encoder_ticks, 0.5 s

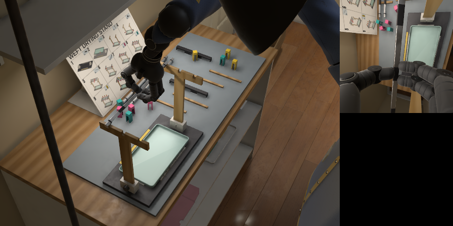R joints 133 20 -114 105 -72 19 -2, 783 -31 321, 30 -3 -95, -95 10 -30, 5, tips 0 -14 157, 15 13 159, -15 12 159. Torso joints 626. Base. Camera 248 908 1318, 29 -64 -71, -91 -41 0
3556,2277,748,3237,1232,2259,2021,5,0,-14,157,15,13,159,-15,12,159,626,0,0,2048

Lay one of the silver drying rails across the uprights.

3553,2236,686,3114,1231,2482,1919,0,0,-9,156,15,6,156,-15,6,156,626,0,0,2048
